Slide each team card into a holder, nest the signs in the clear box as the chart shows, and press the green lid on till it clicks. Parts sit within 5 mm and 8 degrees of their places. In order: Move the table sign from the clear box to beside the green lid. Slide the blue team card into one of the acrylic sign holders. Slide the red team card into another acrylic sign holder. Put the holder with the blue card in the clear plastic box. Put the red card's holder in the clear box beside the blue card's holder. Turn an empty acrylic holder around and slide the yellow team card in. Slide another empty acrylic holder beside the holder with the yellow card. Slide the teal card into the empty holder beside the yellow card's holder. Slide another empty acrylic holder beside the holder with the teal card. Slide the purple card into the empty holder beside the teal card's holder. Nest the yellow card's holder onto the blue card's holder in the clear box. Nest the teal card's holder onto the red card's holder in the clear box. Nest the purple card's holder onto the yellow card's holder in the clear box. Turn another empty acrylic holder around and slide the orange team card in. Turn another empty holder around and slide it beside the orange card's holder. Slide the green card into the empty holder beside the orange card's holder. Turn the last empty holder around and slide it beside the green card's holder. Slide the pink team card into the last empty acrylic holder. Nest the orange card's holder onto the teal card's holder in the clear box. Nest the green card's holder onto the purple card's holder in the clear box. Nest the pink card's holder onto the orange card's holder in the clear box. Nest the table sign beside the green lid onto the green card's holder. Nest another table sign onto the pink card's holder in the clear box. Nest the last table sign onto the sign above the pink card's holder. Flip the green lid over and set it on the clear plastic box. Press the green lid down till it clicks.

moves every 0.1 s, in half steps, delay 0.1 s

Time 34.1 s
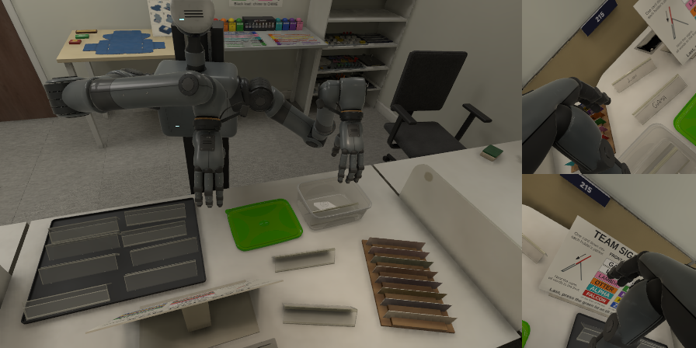C542 R480625375500600500507500400096t517487622i529606624m506607625r482607621e390589408 L570636413500600501493499600096t517513622i529394623m506393625r482393621e568660489

hold
R500498500 L500496500
R500490500e500490500 L500490500e500490500
R500478500e500478500 L500480500e499480502
R499470502e500468500 L499470502e499470502
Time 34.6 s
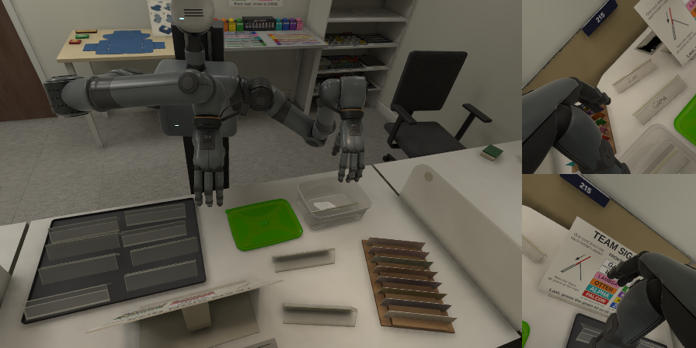C542 R480623375500600500507500400096t517487622i529606624m506607625r482607621e390587408 L570634413500600501493499600096t517513622i529394623m506393625r482393621e568658489

R499462502e500464500 L499462502e500462500
R500452500e500458500 L500452500e501456496
R500450500e500454500 L500448500e504452495
R500450500e499454502 L498450499e503452497
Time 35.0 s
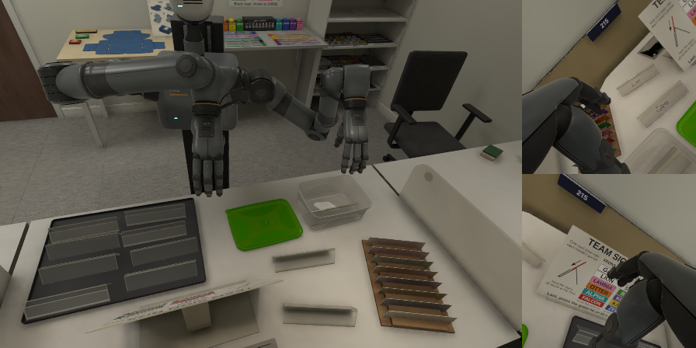C542 R480613375500600500507500400096t517487622i529606624m506607625r482607621e391578408 L570624413500600501493499600096t517513622i529394623m506393625r482393621e568648488

R498456499e500458500 L498456499e500458500
R498456499e500456500 L500456500e500456500
R500456500e500456500 L500456500e500456500
R500458500e500458500 L500458500e499458502
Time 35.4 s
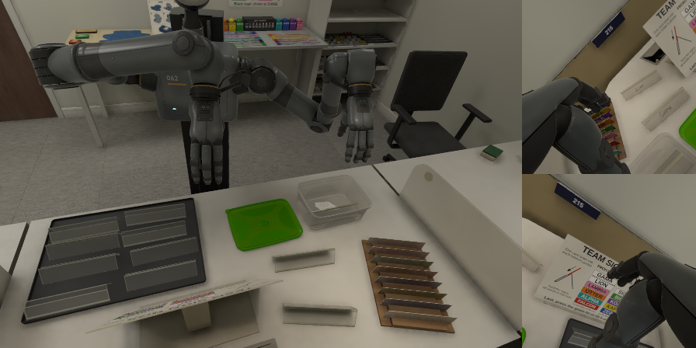C542 R480603375500600500507500400096t517487622i529606624m506607625r482607621e390568408 L570614413500600501493499600096t517513622i529394623m506393625r482393621e569639488

R499458502e500458500 L499458502e499458502
R499458502e500456500 L499458502e500458500
R500458500e500458500 L500460500e500460500
R500458500e500460500 L500458500e501458498
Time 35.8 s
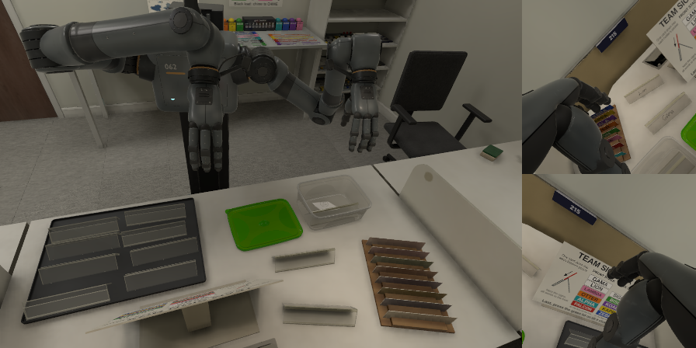C542 R480594375500600500507500400096t517487622i529606624m506607625r482607621e390559408 L570605413500600501493499600096t517513622i529394623m506393625r482393621e569630488

R500460500e500460500 L500460500e500460500
R500460500e500460500 L500458500e500460500
R500462500e500460500 L498462499e499460502
R500462500e500460500 L498462499e499460502
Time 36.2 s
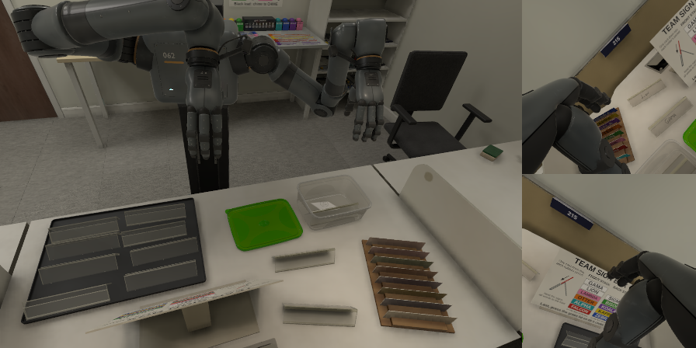C542 R480586375500600500507500400096t517487622i529606624m506607625r482607621e391550408 L570596413500600501493499600096t517513622i529394623m506393625r482393621e569621488

R499458502e500460500 L500458500e500460500
R500458500e500460500 L500458500e500460500
R498462499e500460500 L499462502e500462500
R498464499e498462499 L499462502e500462500
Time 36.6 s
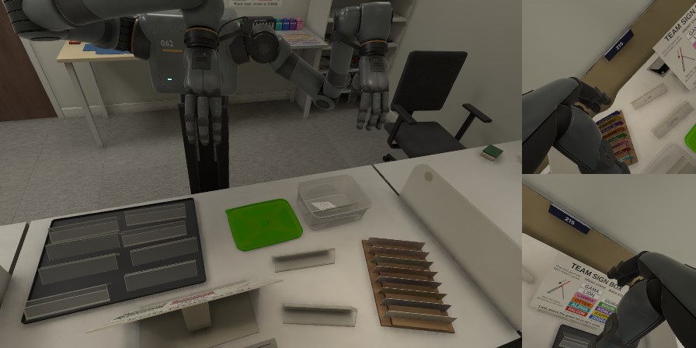C542 R480577375500600500507500400096t517487622i529606624m506607625r482607621e390541408 L570588413500600501493499600096t517513622i529394623m506393625r482393621e569612488

R500462500e500462500 L500460500e500462500
R500462500e500462500 L500462500e500462500
R500466500e500464500 L500468500e497466503
R499476502e499468497 L500476500e494472506
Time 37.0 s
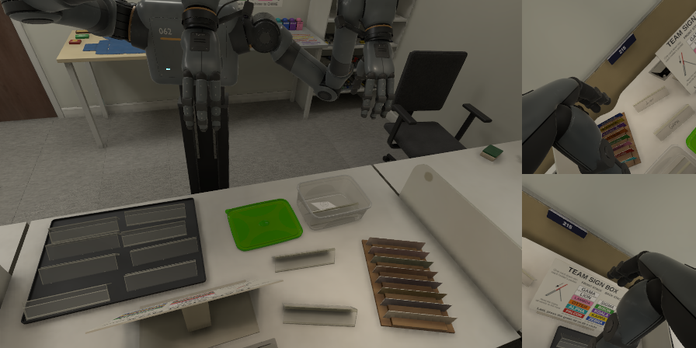C542 R480569375500600500507500400096t517487622i529606624m506607625r482607621e390533408 L570580413500600501493499600096t517513622i529394623m506393625r482393621e568604488

R499488502 L500486500e496484505
L500496500
hold
hold
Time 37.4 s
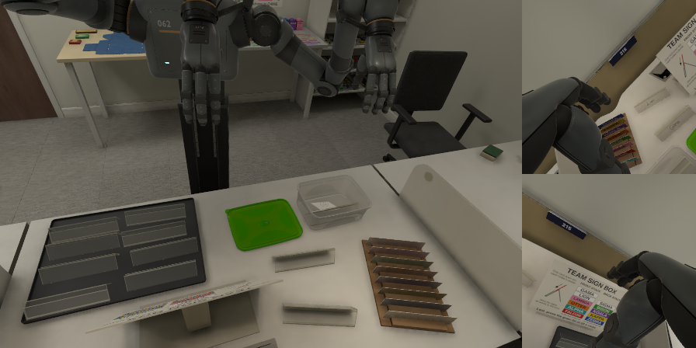C542 R480568375500600500507500400096t517487622i529606624m506607625r482607621e390531408 L570578413500600501493499600096t517513622i529394623m506393625r482393621e568602489

hold
hold
B500500502
R500498500 B500500509
B500500519
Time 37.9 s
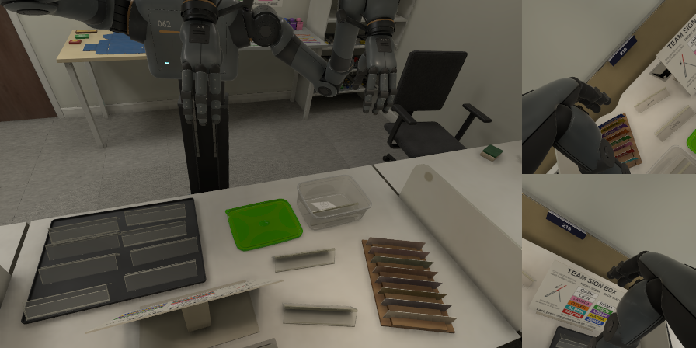C542 R480568375500600500507500400096t517487622i529606624m506607625r482607621e391531408 L570578414500600501493499600096t517513622i529394623m506393625r482393621e568602490

B500500531
L503500503 B500500541
R505500504 B500500550
B500500558
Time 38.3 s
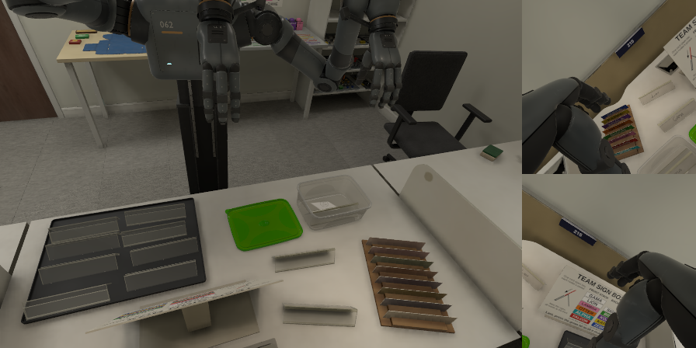C542 R493568378500600500517500401096t517487622i529606623m506607625r482607621e402531402 L578578426500600501483499599096t517513622i529394623m506393625r482393621e569602503

R502498501 L501500503 B500500565
R500498500 B500500571
B500500575
L501498503 B500500578
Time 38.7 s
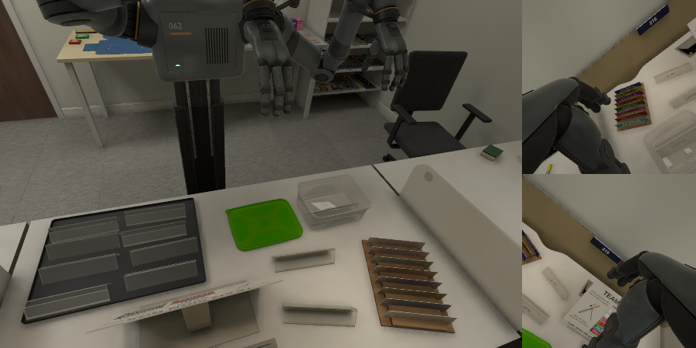C542 R517568389500600500536500407096t517487622i529606623m506607625r482607621e424531394 L591578453499600501464499593096t517513622i529394623m506393625r482393621e566602527

B500500581
B500500582
B500500581
B500500577
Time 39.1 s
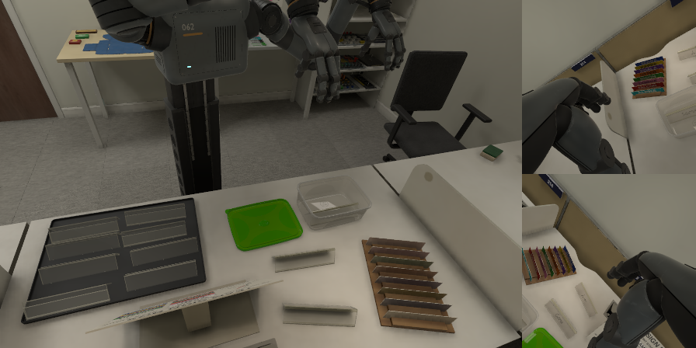C542 R542568409500600500558500418096t517487622i529606623m506607625r482607621e451531391 L599578488499600501443499582096t517513622i529394623m506393625r482393621e556602555

B500500572
B500500567
B500500562
B500500554
